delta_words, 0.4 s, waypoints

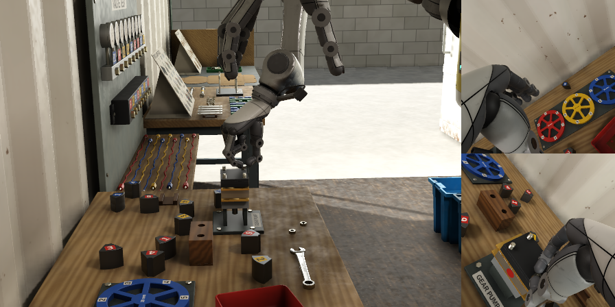R 22 372 1323, 0 100 0, -90 0 -43, 0, tips 18 39 122, 19 62 123, 7 49 68, -11 47 61. L 61 83 729, 0 100 0, 100 0 2, 104, tips 9 10 133, 25 -112 135, 6 -113 135, -11 -113 131. Base. Camera 1349, 0 25 97, 100 2 0

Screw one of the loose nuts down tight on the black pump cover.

R left 3 down 2 away 2 cw 15 close 1t502511496i501493497r500500500 L left 1 tipaway 0 B500500500
